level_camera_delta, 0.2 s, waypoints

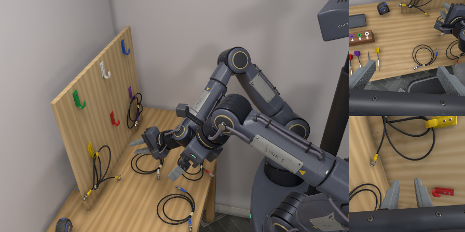R -186 833 922, -84 46 30, -41 -89 22, 26. L -3 608 616, -45 85 27, 52 0 86, 110. Camera 1013, -3 60 80, 100 5 0

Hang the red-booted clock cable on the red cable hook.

R519510515492503482501 L500500500
